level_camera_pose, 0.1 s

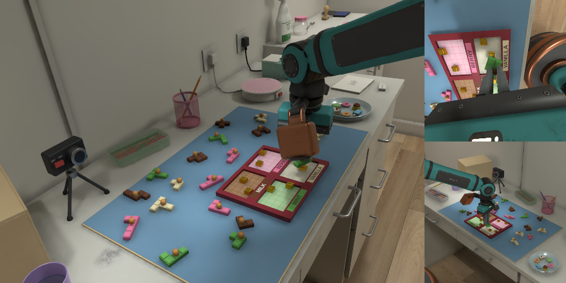R 174 453 694, 1 100 0, 91 0 -43, 10. Camera 527, -4 50 87, 100 9 0
R543613423501600500591500457010

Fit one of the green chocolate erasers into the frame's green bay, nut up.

R534614408500600500598500482000
